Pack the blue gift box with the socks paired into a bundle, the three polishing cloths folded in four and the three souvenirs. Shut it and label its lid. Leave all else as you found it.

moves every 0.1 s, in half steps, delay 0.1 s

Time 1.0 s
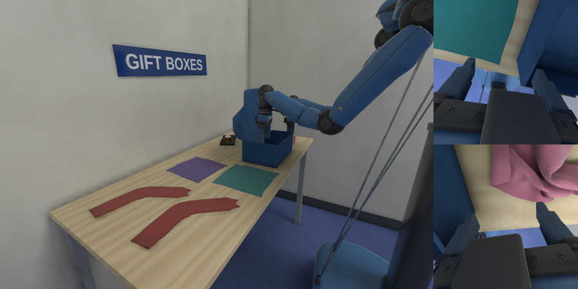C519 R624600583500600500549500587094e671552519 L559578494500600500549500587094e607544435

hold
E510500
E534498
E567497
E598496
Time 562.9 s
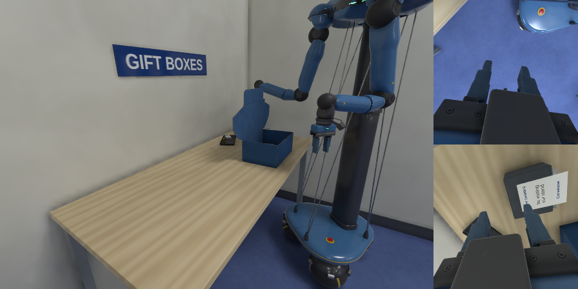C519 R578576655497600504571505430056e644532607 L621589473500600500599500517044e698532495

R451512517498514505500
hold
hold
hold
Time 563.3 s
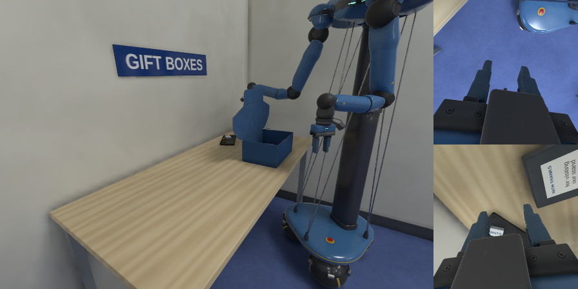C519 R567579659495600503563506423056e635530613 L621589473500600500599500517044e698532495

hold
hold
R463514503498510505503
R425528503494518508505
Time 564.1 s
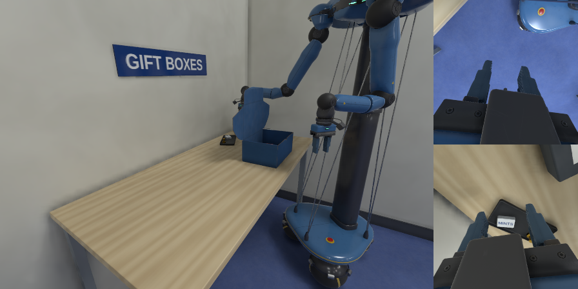C519 R548586658489599499551505414063e624524617 L621589473500600500599500517044e698532495

R408536463493522511500
R415534462493522511500
R427528469491524512500
R441522476491522510500
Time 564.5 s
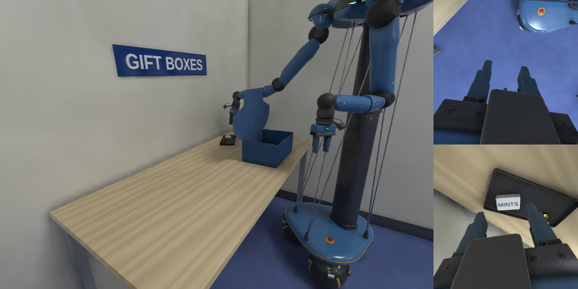C519 R528594650482598496535502406066e608514620 L621589473500600500599500517044e698532495

R466512489496512506500
R489502498499504503503
R502500499
hold
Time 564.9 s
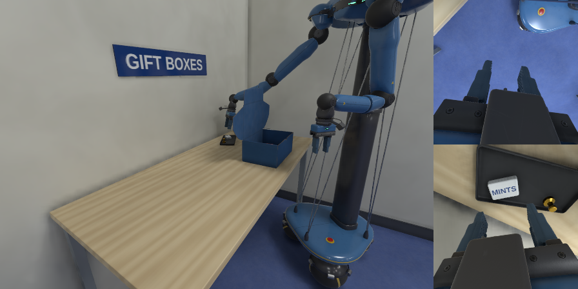C519 R520598647477597494525500403066e600507622 L621589473500600500599500517044e698532495

hold
R500500500500500500503
hold
hold
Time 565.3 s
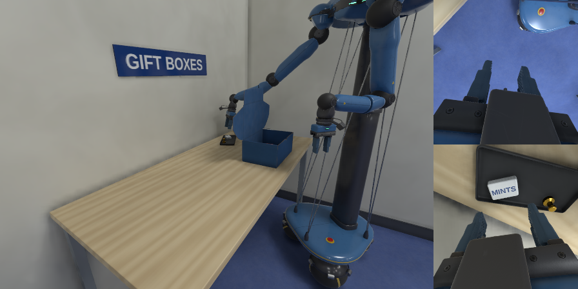C519 R520597647477597494525500403069e600507622 L621589473500600500599500517044e698532495

hold
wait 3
R500498500
hold
hold
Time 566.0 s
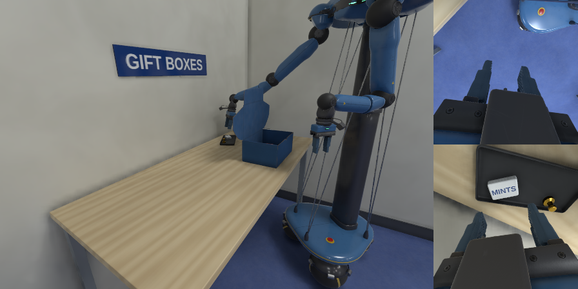C519 R520597647477597494525500403069e600507622 L621589473500600500599500517044e698532495

R502500499 L500500500
R502508499e504514499 L500508500e500510500
R500524500e504530499 L500524500e500526500
R500540500e502540499 L500540500e500540500
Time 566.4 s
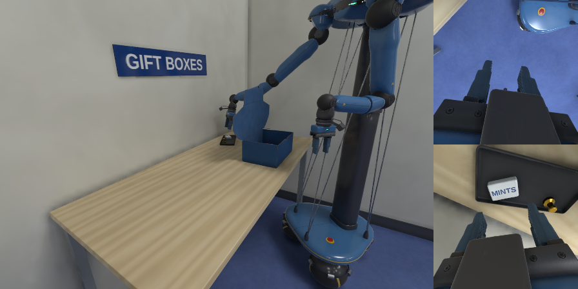C519 R520599647477597494525500403069e601508622 L621591473500600500599500517044e697533495

R498550501e496538501 L500548500e500542500
R498554501e491532503 L500554500e500542500
R500550500e494536502 L500550500e500542500
R500542500e500542500 L500542500e500542500
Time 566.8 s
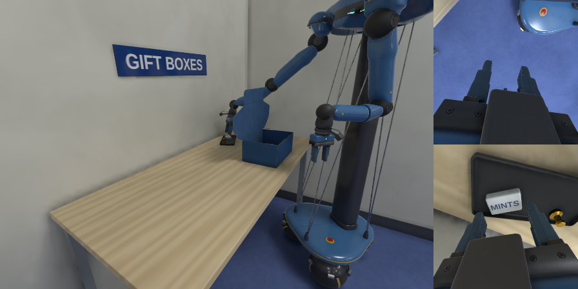C519 R520610647477597494525500403069e599516622 L621602473500600500599500517044e698542495

R500536500e506548498 L500536500e500542500
R500526500e513556495 L500526500e500540500
Re511532496
hold
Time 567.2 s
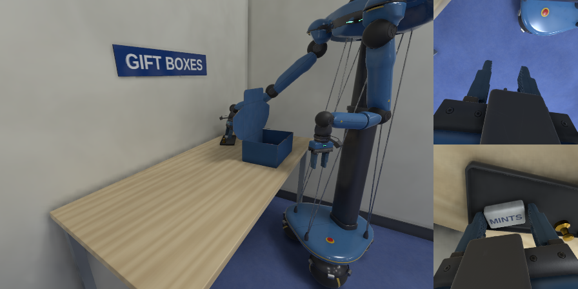C519 R520617647477597494525500403069e600527622 L621609473500600500599500517044e697551495

hold
L502502499
hold
hold
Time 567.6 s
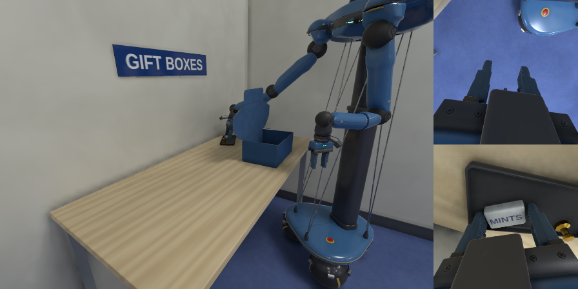C519 R520617647477597494525500403069e601527622 L621609473500600500599500517044e697552495

R500502500501500502500
R500504500501500502479
hold
hold
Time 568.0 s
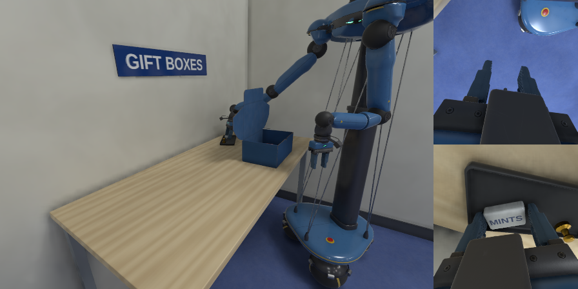C519 R520618647476597494525500403069e601528622 L621609473500600500599500517044e698552495

hold
hold
hold
hold
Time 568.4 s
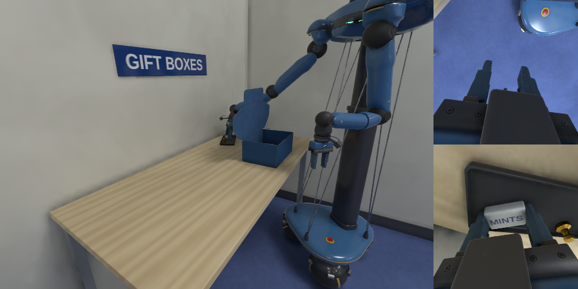C519 R520617647476597494525500403059e601527622 L621609473500600500599500517044e698552495

hold
L500498500
R500490500e498486501 L500490500e500488500
R500474500e498470501 L500474500e500472500
R500456500e502462499 L500458500e500460500
R502448499e508466497 L502448499e500458500
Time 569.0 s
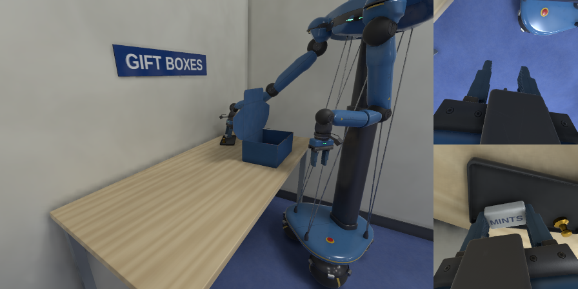C519 R520615647476597494525500403059e601525622 L621606473500600500599500517044e697549495

R502448499e508466497 L502450499e500460500
R502456499e502462499 L500458500e500460500
R500460500e498458501 L500460500e500460500
R498462501e498458501 L500462500e500460500
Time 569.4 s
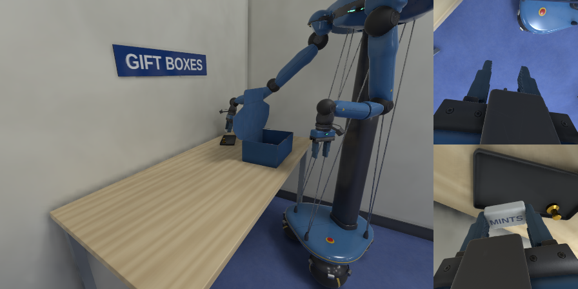C519 R520603647476597494525500403059e602517621 L621594473500600500599500517044e697540495

R500468500e492454503 L500470500e500460500
R502482499e491462503 L500484500e500472500
Re494484502
hold
